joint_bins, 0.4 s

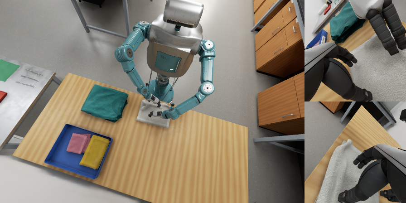R joints 109 7 -147 92 28 9 71, 442 -3 879, 0 2 -100, 13 99 2, 75, tips 15 2 124, 21 92 125, 4 92 125. L joints 82 20 -101 62 117 -43 -55, 550 51 879, 0 -1 -100, -18 98 -1, 75, tips 15 -2 124, 21 -92 125, 4 -92 125. Torso joints 346. Base. Camera 830 26 1887, -37 -4 -93, -30 95 7

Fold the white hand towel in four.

120 115 130 102 86 161 146 199 128 128 128 128 128 128 128 128 128 120 97 142 74 142 99 86 200 128 128 128 128 128 128 128 128 128 127 128 128 128
